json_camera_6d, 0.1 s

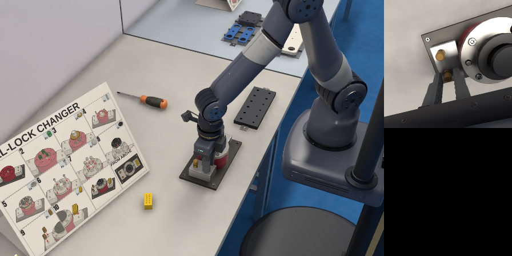R 47 107 1399, -1 75 66, 42 -60 68, 21. Base. Camera 1069, 0 -75 -66
{"arm": {"position": [0.047, 0.107, 1.399], "rotation": [-0.910, -0.280, 0.307, 0.415, -0.600, 0.683], "gripper": 0.021}, "base": [0.000, 0.000, 0.000]}

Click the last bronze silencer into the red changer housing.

{"arm": {"position": [0.047, 0.107, 1.399], "rotation": [-0.910, -0.280, 0.307, 0.415, -0.601, 0.683], "gripper": 0.027}, "base": [0.000, 0.000, 0.000]}
